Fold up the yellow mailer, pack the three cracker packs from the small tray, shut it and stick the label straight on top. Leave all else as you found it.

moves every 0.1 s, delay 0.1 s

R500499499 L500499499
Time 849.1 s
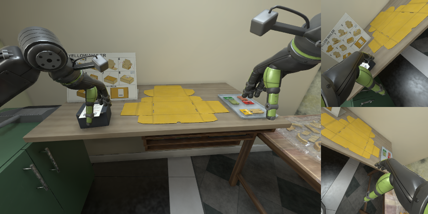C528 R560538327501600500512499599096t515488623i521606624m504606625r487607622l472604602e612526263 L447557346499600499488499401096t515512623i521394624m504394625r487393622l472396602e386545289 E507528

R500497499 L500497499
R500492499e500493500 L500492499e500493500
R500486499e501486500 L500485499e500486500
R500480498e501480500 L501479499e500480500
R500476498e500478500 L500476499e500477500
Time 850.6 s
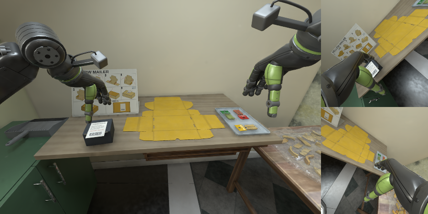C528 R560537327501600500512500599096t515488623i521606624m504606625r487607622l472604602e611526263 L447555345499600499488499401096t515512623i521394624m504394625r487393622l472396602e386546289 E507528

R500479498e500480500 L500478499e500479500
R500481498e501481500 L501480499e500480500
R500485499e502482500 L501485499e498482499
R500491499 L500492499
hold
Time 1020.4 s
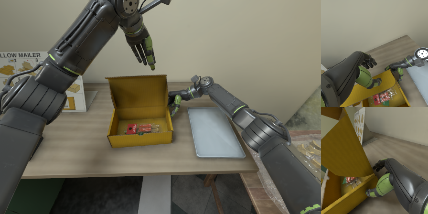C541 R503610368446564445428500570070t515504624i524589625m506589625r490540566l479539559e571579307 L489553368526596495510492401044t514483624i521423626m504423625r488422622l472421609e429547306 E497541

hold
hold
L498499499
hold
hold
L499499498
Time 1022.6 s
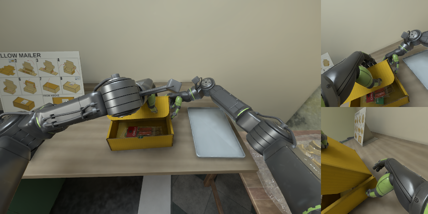C541 R503610366446564446429500570070t515504624i524589625m506589625r490540566l479539559e574581306 L491578341523591533509532406046t516484625i521423626m504423625r488422622l472421609e410567300 E497541

L500520503512500501500e493513494
L500518501509500501500
L499513500506500501500t499499500
Lt499498500
Ri501498500 L499501502
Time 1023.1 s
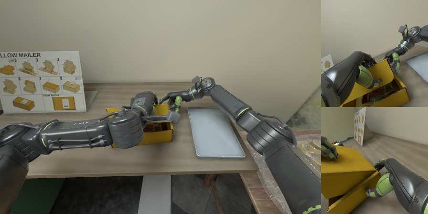C541 R504610366446564446429500571071t515504624i523591625m506589625r490540566l479539559e575580306 L492587342522585548507548412048t516486625i521423626m504423625r488422622l472421609e408574297 E497541

Ri501497500 Lt498497500
Ri501496501 Lt498496499
L499501502
Ri500495501 L499507502499497500500
L498515501497495500500t498496500
L498518499491496500500
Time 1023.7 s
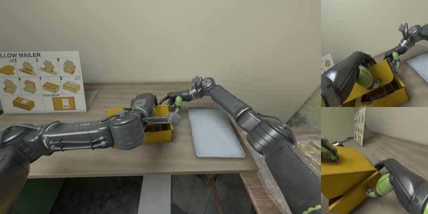C541 R504610366446564446429500571071t515504624i524591626m506589625r490540566l479539559e575580306 L492588342522585547509546412048t515486624i521423626m504422626r488422622l472421609e408575297 E497541

Ri501494500 L499517498485497499500t499496500i500502500l500501500
L500514496481499498500t501492499i500504499m500503499l500507500e503500501
Ri501494500 L500512494480500498500t502490499i500505499m500504499
Ri500494500 L499511494480500498500l500504500
R500499498i500495500 L500511496479500497500r500501500
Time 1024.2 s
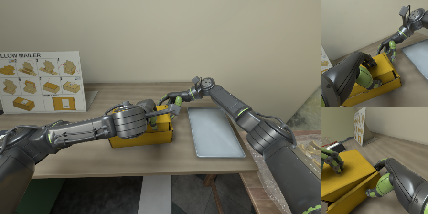C541 R503610366446564446429500571069t515504624i524588625m506589625r490540566l479539559e575581306 L492596338523595522513520403048t514487624i521428625m504421625r488420622l472427609e410577297 E497541

L500511498480500497500t501490499i500501500
Ri500498500 L500511499482500498500t501491499i500502500m500503500r500501500l500501500
Ri500502500 L500507499489500498500t500503501i500495501m500499501r499503500l500494500
Ri500504500 L500505498495500499500
Li500495500r499504501
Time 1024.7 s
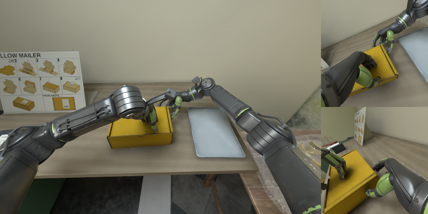C541 R504610366446564445429500570068t515504624i524586625m506589625r490540566l479539559e575581306 L492600336527596497513493401039t515480624i521426626m504425625r488421621l472424609e411578298 E497541

hold
Lm499498500
hold
hold
R510499502t500508500i500491500m500492500 L500498498t500495500i500505500m500504500r499505501l500505500
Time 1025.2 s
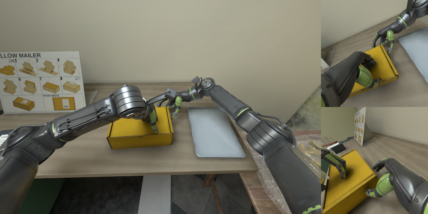C541 R504610366446564445429500570070t515504624i524589625m506589625r490540566l479539559e574581306 L492600337526596497513493401044t515483625i521423625m504424625r488422621l472421609e412578298 E497541

R521499506t500512500i500488500m500488500 L500491498r499504501
R531497509502500499500t500512500i500488500m500488500 L500483500t500499499i500501500m500502500r500504500
R534493507504497498500t500510500i500488500m500488500 L498478500500500500500t500491498i500504499m500502499
R529486500507493495500t500510500i500495500m500495500 L487483501503502501500t499500500i499500500m501500500e488488498
R519478493511488492500t500502500i500495500m500495500 L474491502506506503500t500492499i500504500m500502500
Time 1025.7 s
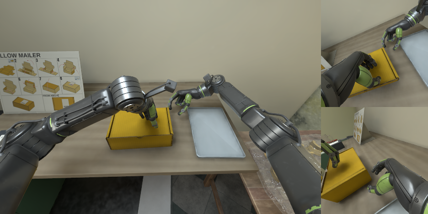C541 R517609369449567446427499568039t515519625i524572625m506573625r490540566l479539559e576578306 L491594336526596496513492401033t515476624i521429625m504427625r488428621l473426609e412575299 E497541

R512473487515485490500t500503500m500497500 L457495505510510505500t501485497i500508499m500504500
R506471483516484489500t500503499 L444496507513513506500t500502500i501500500m500501500
R502473482516483489500t501514497i499493498m500494498r500500498l500500498 L435495509516514507500
R497477481516483490500t500504499i499498499m500498499r499500500l501500500e510482498 L433495509517515507500i500495501
R492482480517484491500t500498501i500502501m500501501r500500501l500500501 L433495508516515507500
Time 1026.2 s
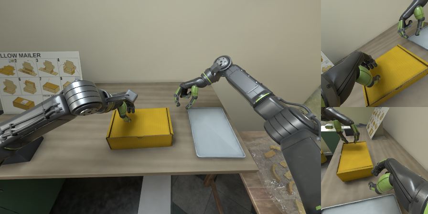C541 R523596363477588457411499545022t516529623i524566624m506567624r490540565l478539558e583569306 L464592341517598513491514401031t515475624i522430625m504429625r488428621l473426609e390573285 E497541

R488487479518484492500i500504501m500503501 L433496505516513507500e453486435
R483491477518483493500 L432496498517509506500
R481494477518484494500 L433497489517504503500
R482496480516486495500 L434499479517497501500
R486498483512489496500 L438499473516493499500
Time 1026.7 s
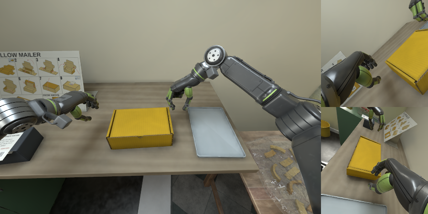C541 R516591353500599486401502517030t515525624i523569625m506570625r490540566l478539560e587564305 L428590341512591539474541413034t515477624i521428625m504429625r488428621l473426609e366565249 E497541

R493499490507494498500 L448498473514493498500
R499499497 L457499475511494498500e503468449
L462500477510494498500e506485456
L463499478510494498500e507500457
L464501478509494498500e508514459
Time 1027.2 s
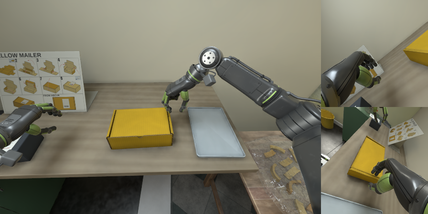C541 R513591351503600495401504509030t515525624i523569625m506570625r490540566l478539560e588563305 L402590329508579560486561422034t515477624i521428625m504429625r488428621l473426609e364548215 E497541

Re500499500 L464501478509494498500e511526460
L465502473509494499500e518538456
L465504466509493499500
L466505460509492499500
L468508452509492500500
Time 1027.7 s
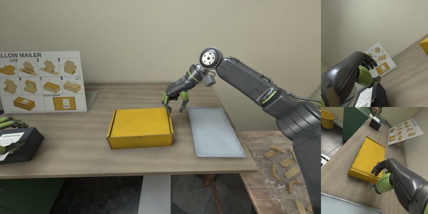C541 R513591351503600495401504509030t515525624i523569625m506570625r490540566l478539560e588563306 L382591315503568573497574432034t515477624i521428625m504429625r488428621l473426609e373565191 E497541

L471509447508492500500
R501499499500499500500 L481508457506493500500
L489505474504496500500
L493503484502498501500e513501490
L493502485502498500500e504484489
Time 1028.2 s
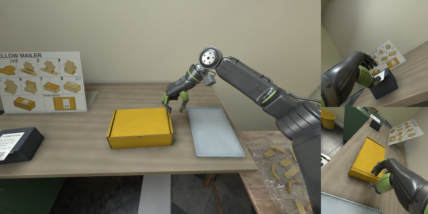C541 R513591351503600495400504508030t515525624i523569625m506570625r490540566l478539560e587563306 L371595295494558581504581442034t515477624i521428625m504429625r488428621l473426609e397587173 E497541

L494502485501498500500e500475488
L494503484502498500500e500475489
L493503484502497501500e499475492
L491505484503497501500e500478492
R501500500 L490508485504497500500e499484496
